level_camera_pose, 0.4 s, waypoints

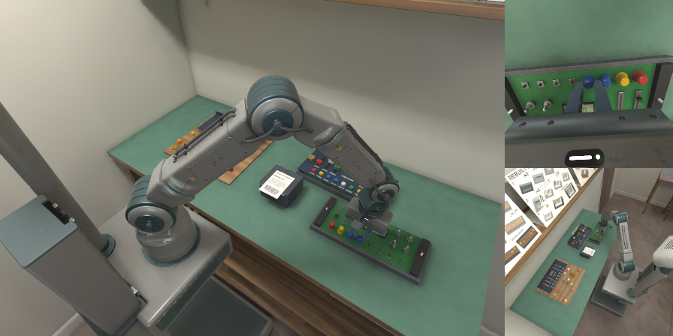R 279 755 479, 0 100 0, -80 0 60, 19. Base. Camera 820, -4 69 72, 100 6 0
R570689370500600500420500560019 B500500500

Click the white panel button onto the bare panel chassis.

R555680384500600500420500560023
